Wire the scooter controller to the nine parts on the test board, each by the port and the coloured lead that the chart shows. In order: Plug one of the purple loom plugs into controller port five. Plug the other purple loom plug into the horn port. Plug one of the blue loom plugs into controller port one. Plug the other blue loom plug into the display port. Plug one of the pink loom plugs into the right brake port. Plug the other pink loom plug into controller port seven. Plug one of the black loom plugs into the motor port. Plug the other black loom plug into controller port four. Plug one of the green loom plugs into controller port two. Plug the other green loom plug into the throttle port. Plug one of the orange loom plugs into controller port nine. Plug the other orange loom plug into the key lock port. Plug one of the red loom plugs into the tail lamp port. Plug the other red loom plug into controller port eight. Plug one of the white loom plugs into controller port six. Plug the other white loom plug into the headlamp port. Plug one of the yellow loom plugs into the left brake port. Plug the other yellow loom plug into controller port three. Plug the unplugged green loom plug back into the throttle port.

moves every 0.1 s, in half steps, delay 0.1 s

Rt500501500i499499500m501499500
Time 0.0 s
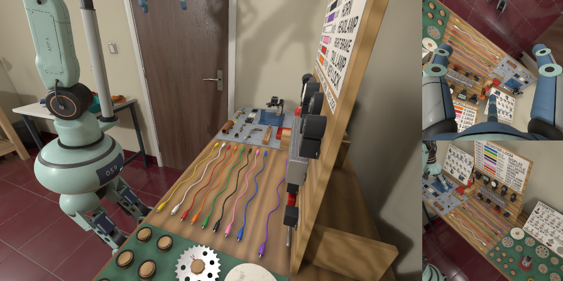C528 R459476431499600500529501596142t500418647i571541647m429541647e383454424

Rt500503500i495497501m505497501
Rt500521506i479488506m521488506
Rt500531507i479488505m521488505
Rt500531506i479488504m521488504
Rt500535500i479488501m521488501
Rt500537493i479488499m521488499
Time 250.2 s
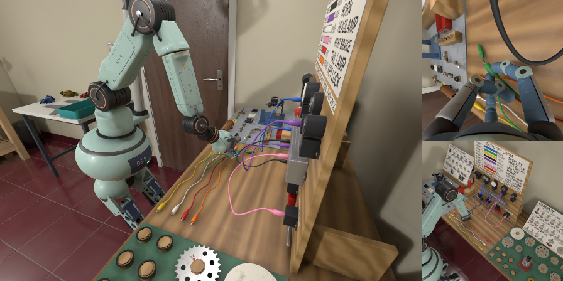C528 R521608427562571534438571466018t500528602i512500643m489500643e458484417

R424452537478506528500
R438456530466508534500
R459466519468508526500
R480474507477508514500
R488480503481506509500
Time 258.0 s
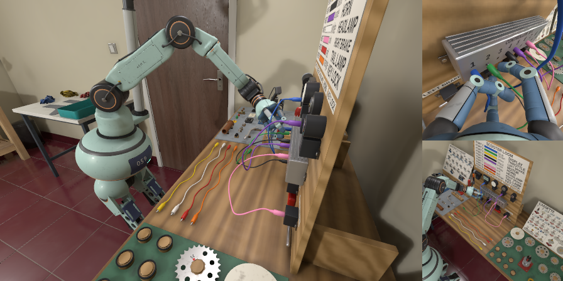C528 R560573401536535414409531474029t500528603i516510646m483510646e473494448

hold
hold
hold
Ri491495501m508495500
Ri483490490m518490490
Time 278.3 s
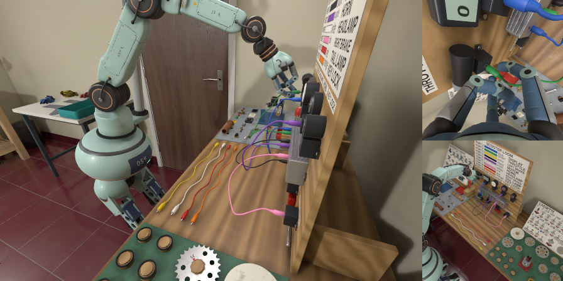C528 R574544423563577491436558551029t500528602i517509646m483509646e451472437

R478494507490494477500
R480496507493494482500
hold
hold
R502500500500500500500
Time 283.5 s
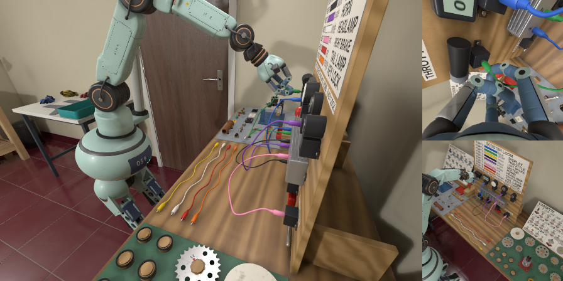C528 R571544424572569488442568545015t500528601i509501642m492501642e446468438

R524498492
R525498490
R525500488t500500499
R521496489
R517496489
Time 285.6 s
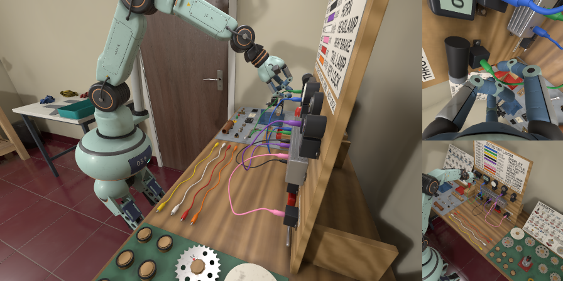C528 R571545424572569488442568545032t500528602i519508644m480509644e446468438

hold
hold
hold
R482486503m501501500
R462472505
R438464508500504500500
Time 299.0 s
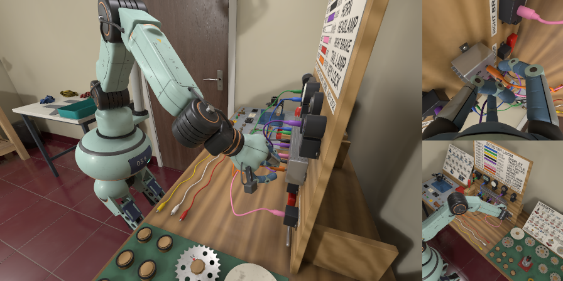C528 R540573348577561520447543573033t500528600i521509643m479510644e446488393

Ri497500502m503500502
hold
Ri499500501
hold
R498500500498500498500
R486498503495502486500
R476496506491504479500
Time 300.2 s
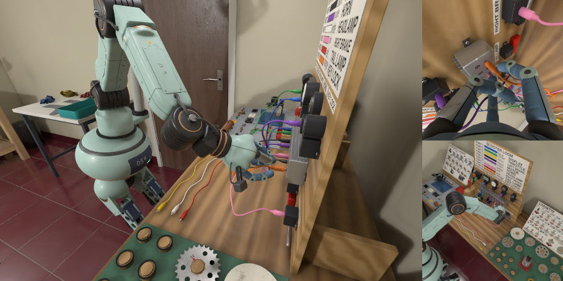C528 R536573349583553515454552572029t500528602i517509646m483510646e444485394

Ri482490490m517490490
Ri482490489m517490489
Ri483490488m516490489
Ri483492488m517492488
Ri482494487m518494487
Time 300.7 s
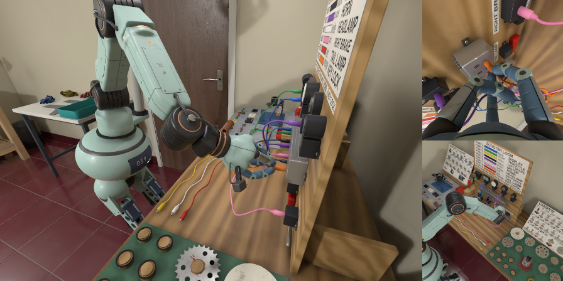C528 R536573349583553515454552572015t500528602i508502643m491503642e443485394

Ri481495487
Rt500500499m518496488
Rt500500498i481496488
hold
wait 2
R510500497
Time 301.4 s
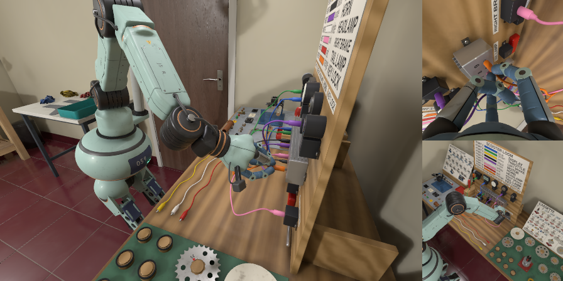C528 R536573349583553516453552572015t500528600i509501643m492502642e443485394

R518500495
R524498492
R527498490
R527500490
R527500490
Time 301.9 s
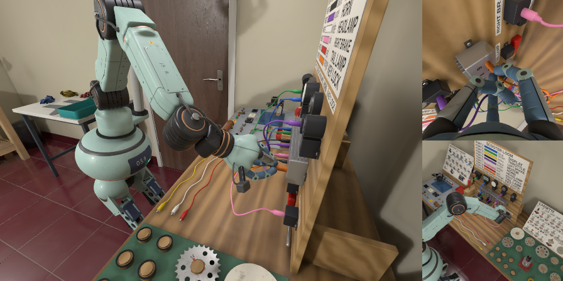C528 R538572348583554516453551572017t500528601i508506643m491507643e444486393

R525500490
R523502490
hold
R518504495t500500501
R506506504
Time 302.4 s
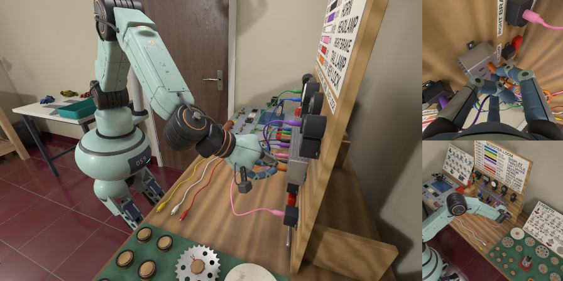C528 R538572347583554516453551572021t500528600i508510644m491510643e445487393

R493508513498502498500
R493506511
Rt500500501i481495488m519495488
Ri481498489
Rt500500499m519498489
Ri500502499m499502499
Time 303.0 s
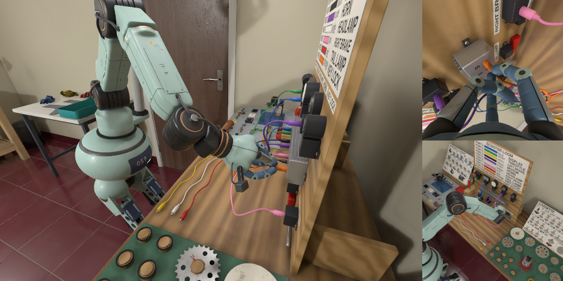C528 R537573349583553515453552572014t500528601i508502642m492502642e444486394

Ri509505499m491505499
hold
Ri509504499m491504499
Rt500500501i507505503m493505503
Rt500500502i502504505m498503505
Ri499502504m502501504
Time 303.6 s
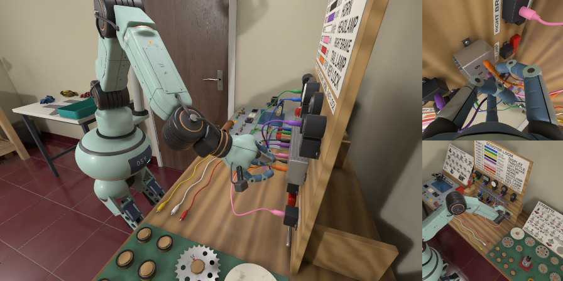C528 R537573349583553515454552572030t500528601i518508642m482508642e444485394

Ri498501503m502500503
hold
hold
hold
R480492501
R458482505
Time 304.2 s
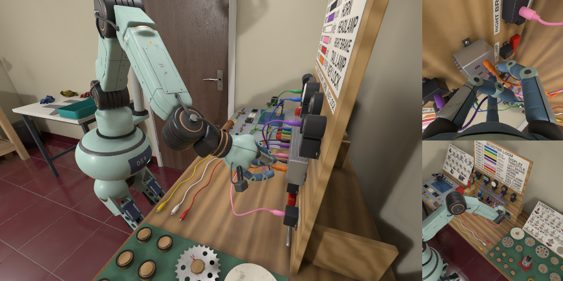C528 R536573349583553515453552572029t500528603i517510647m483509646e444485394

R435476514
R420478528
R407482542
R399486555500498500500
R394492565496490498500
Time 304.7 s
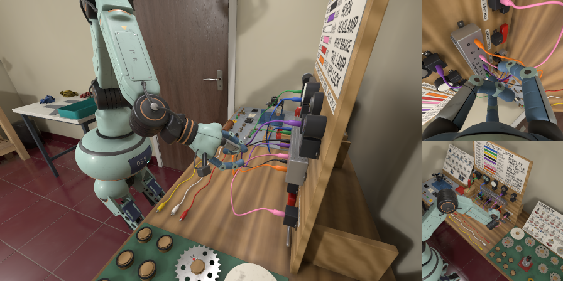C528 R515567356584553515454553572029t500528603i517510647m483509646e434475400

R395496573492480497500
R399502577485468493500
R409508578481456491500
R419516580477448490500
R429522581475446490500
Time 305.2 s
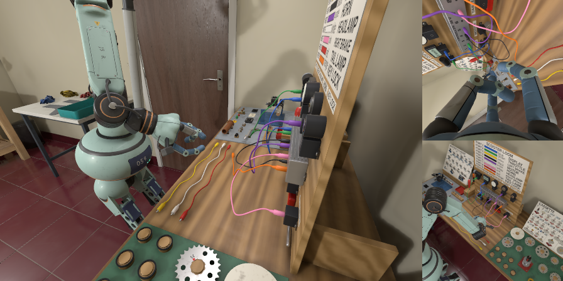C528 R489568377581551529441564550029t500528603i517510647m483509646e423466408

R446530586475444490500
R460540591475444488500
R482552591475444488500
R500562590475444488500
R514566585475446490500
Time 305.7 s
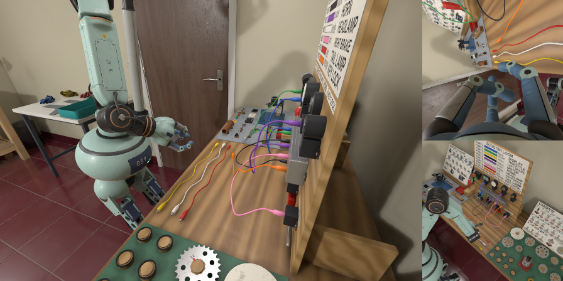C528 R478578402565553554436577500029t500528603i517510647m483509646e424467406

R524568581475448490500
R531572578473448490500
R539572572475448490500
R550566561477452490500
R564560552477456490500
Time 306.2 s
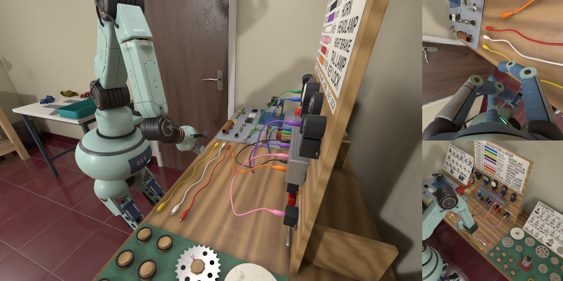C528 R486598423539563567456577454029t500528603i517510647m483509646e441476405

R580544529481464491500
R593528506487474493500
R595512485492486497500
R585502476496494498500
R569502477
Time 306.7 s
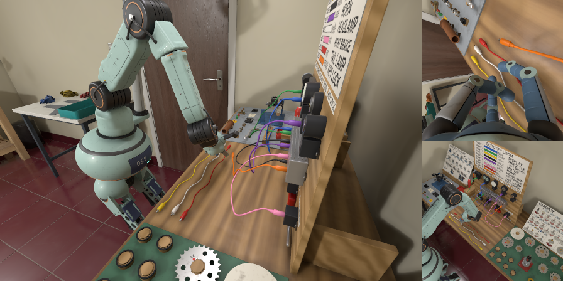C528 R509607427525570567475572435029t500528603i517510647m483509646e457486409

R547504483
R523502490
hold
hold
hold
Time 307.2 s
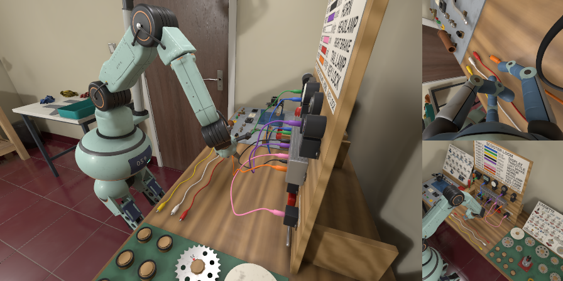C528 R517607424525570567475572435029t500528603i517510647m483509646e461491408

R507504512500496500500
R514508523500490500500
R516514527500486500500
R514516525500486500500
R511518521500488500500
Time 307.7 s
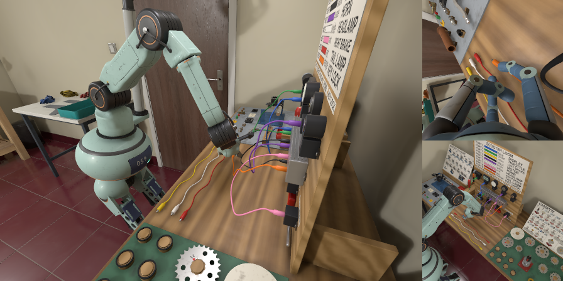C528 R520610428520570569480572433029t500528603i517510647m483509646e464494409

R509520515500488500500
R507522508
R502524504
R500520500
R500516500
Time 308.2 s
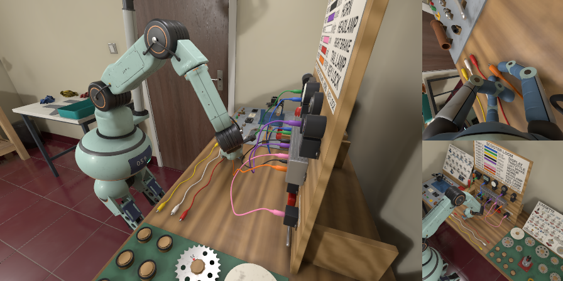C528 R522615431515570570485572432029t500528603i517510647m483509646e468500410

R500510500
Ri500503501m501503501
Ri500507502m501506502
Ri500510503m501508503
Ri500513503m501511503
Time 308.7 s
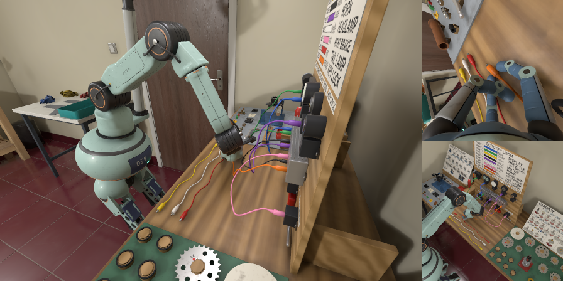C528 R522616431516570570485572432027t500528603i516507646m483507646e469501410

Ri500515503m501513503
Ri500516502m500514502
hold
R500512502
R500514500
hold
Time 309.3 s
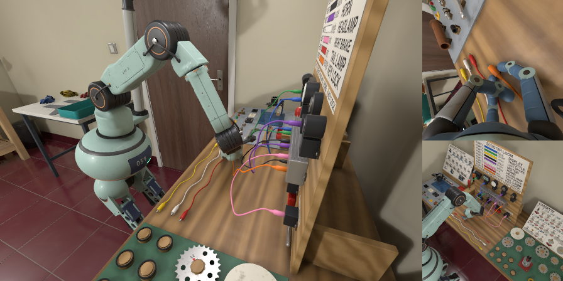C528 R522616431516569570485572432028t500528603i516509647m484509647e469500410

hold
Ri489494498m511494498
Ri483491492m517490491
Ri484492492
Ri489498495m511497494
Rm512500495
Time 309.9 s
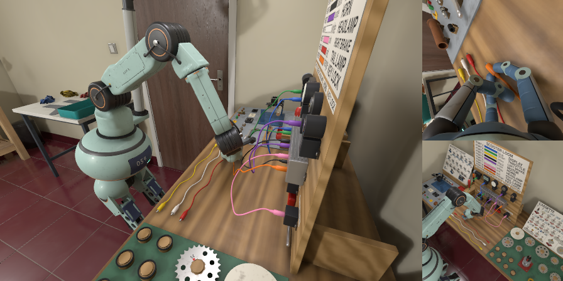C528 R522617431516570570485572432019t500528603i512502645m488502645e469501409

Ri489499496m512499495
Rm512498495
hold
hold
hold
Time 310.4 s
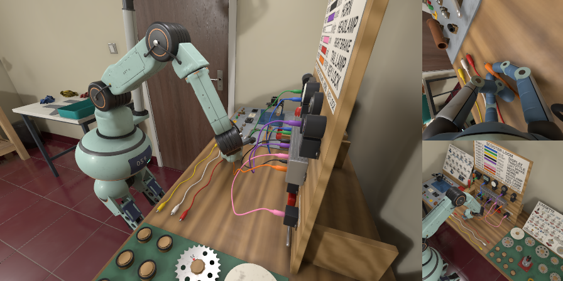C528 R522617431516570570485572432019t500528603i512502645m488501645e469501410

Rt500500498i489499496
Ri481495488m519495488
Rt500500499
Rt500500501m519496489
Ri482497490m519498490
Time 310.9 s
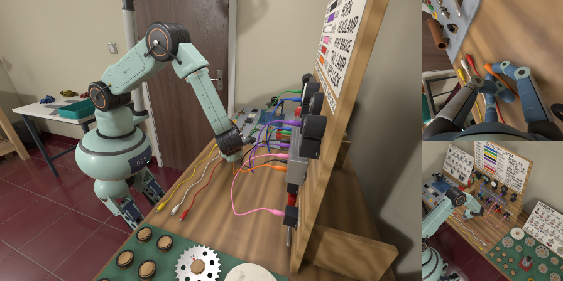C528 R522617431516570570485572432018t500528601i511500644m489499644e469501410

Ri482498491
hold
hold
hold
hold
R494486496
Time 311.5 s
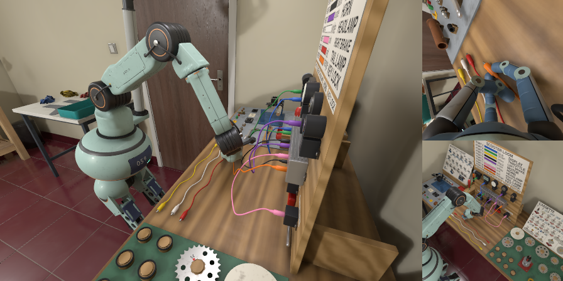C528 R522617431516570570485572432018t500528602i511500644m489499644e469501410

R483470493
R462460499500502500500
R438456504502506502500
R416454506504512504500
R404450503506520506500
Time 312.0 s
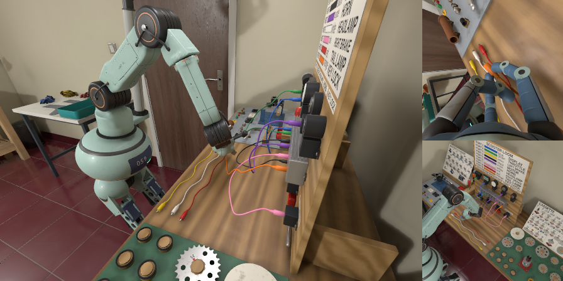C528 R511608431518569570482572433018t500528602i511500644m489499644e463492410

R411440482509532507500
R423428459511540509500
R438424440515546511500
R451422427515548513500
R456424419515550513500
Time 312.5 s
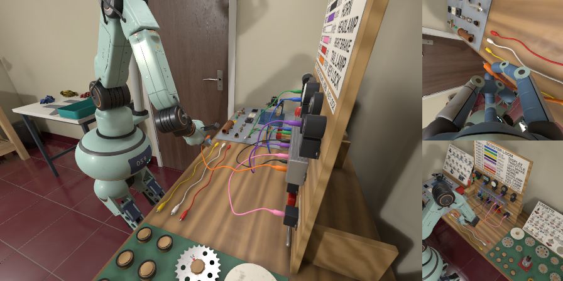C528 R490590422538564566456576452018t500528602i511500644m489499644e442474410

R458424413515552513500
R458428411517552513500
R460430411517552513500
R466432408515550513500
R471432402515552515500
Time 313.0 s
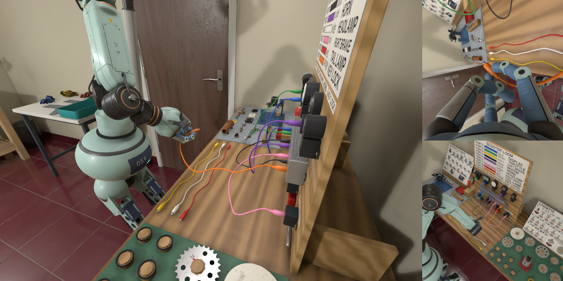C528 R479569397561561551433573492018t500528602i511500644m489499644e423463414

R487438399515552513500
R505440395515554513500
R529448398515552513500
R549454402513552513500
R570462407513550511500
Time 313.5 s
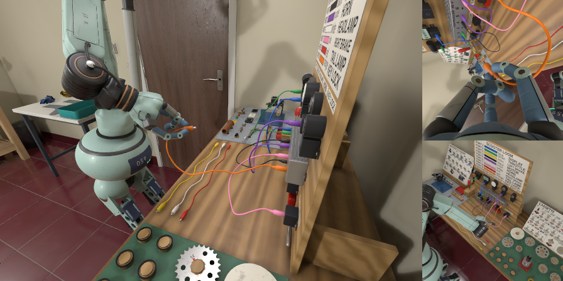C528 R480553369572564527431563536018t500528602i511500644m489499644e416459418

R586468412511544511500
R597476417509534507500
R603480423504524504500
R605484429502514502500
R604488435
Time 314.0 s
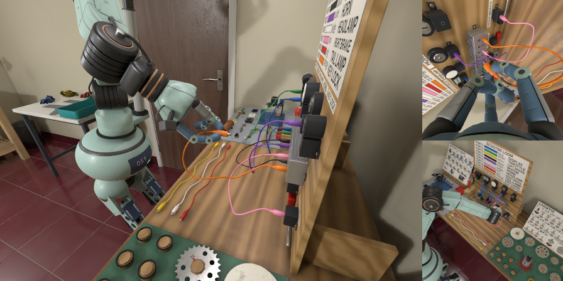C528 R505546346573568509442554562018t500528602i511500644m489499644e423464411

R595492445
R583494454
R566498465
R547500479
R525500490
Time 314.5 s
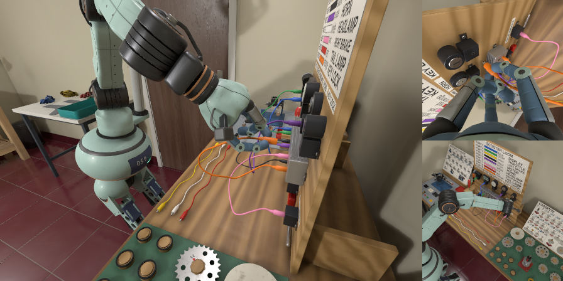C528 R526544333573568508443553562018t500528602i511500644m489499644e434476399

R510500497
hold
hold
hold
R506500498
R510498497
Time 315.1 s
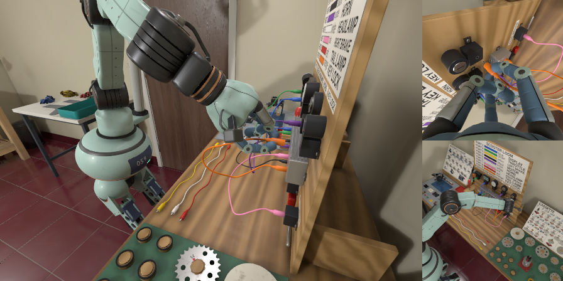C528 R528544332573567508444554562018t500528602i511500644m489499644e436478397

R516498495500498500500
R518498493
R516502495
R514504497
R510500497
